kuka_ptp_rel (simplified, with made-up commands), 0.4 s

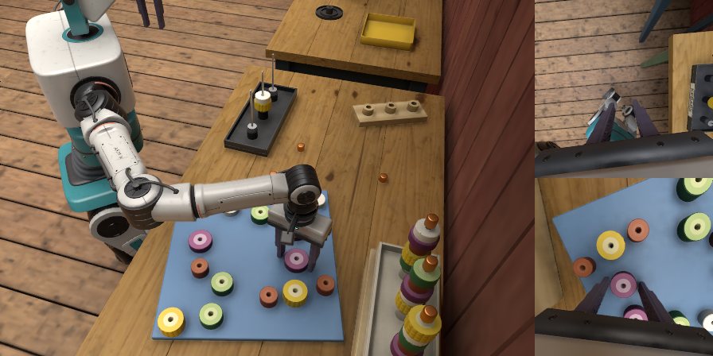R joints 112 88 -107 72 -91 94 -53, 358 -657 30, 0 0 -100, -59 81 0, 68. L joints 139 51 -93 121 -46 102 -54, 283 193 239, 1 0 -100, 79 -62 1, 40. Torso joints 384. Base. Camera 76 -1103 870, 29 62 -73, 91 -42 0

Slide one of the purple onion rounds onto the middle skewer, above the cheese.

R: PTP_REL {A1 -0.04, A2 -0.04, A3 -0.01, A4 -0.13, A5 0.00, A6 0.01, A7 -0.11}
R: GRIP(65.0)
